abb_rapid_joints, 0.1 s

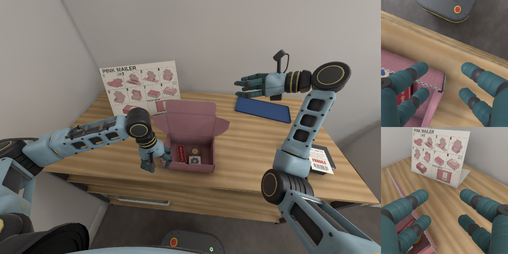R joints 44 -3 11 98 51 -102 58, 587 -115 1133, 44 79 -42, 84 -53 -12, 36, tips 19 -26 131, 19 26 131, -19 26 131, -19 -26 130. L joints 56 58 -67 127 78 -91 -2, 357 169 902, -6 -11 -99, -39 92 -7, 38, tips 19 27 131, 19 -27 131, -19 -28 131, -19 27 131. Torso joints 697. Base. Head 8 48. Camera 132 10 1395, 66 9 -74, 14 -99 0
T_ROB_R: MoveAbsJ [44.2,-2.7,11.4,98.4,50.5,-102.4,58.2], vmax, fine, tool0;
T_ROB_R: g_MoveTo 36.2;
T_ROB_R: Set_thumb [18.7,-26.4,130.6];
T_ROB_R: Set_index [18.6,26.0,130.6];
T_ROB_R: Set_middle [-18.6,25.8,130.7];
T_ROB_R: Set_ring [-18.6,-25.7,130.4];
T_ROB_L: MoveAbsJ [56.5,58.4,-67.1,127.5,78.5,-91.1,-2.3], vmax, fine, tool0;
T_ROB_L: g_MoveTo 38.3;
T_ROB_L: Set_thumb [18.7,27.4,130.7];
T_ROB_L: Set_index [18.6,-27.1,130.9];
T_ROB_L: Set_middle [-18.6,-27.5,130.6];
T_ROB_L: Set_ring [-18.6,27.3,130.7];
Set_torso [696.9];
Set_base [0.0,0.0,0.0];
Set_head [8.0,48.0];

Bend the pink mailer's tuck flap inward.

T_ROB_R: MoveAbsJ [43.1,0.5,7.5,86.6,68.6,-103.8,39.8], vmax, fine, tool0;
T_ROB_R: g_MoveTo 27.4;
T_ROB_R: Set_thumb [18.7,-19.2,129.7];
T_ROB_R: Set_index [18.6,16.1,128.7];
T_ROB_R: Set_middle [-18.6,16.4,128.8];
T_ROB_R: Set_ring [-18.6,-16.8,128.6];
T_ROB_L: MoveAbsJ [54.6,68.0,-58.1,115.9,98.2,-84.2,-3.8], vmax, fine, tool0;
T_ROB_L: g_MoveTo 28.6;
T_ROB_L: Set_thumb [18.7,23.9,130.6];
T_ROB_L: Set_index [18.6,-22.5,130.8];
T_ROB_L: Set_middle [-18.6,-23.0,130.5];
T_ROB_L: Set_ring [-18.6,22.7,130.6];
Set_base [0.1,0.0,0.0];
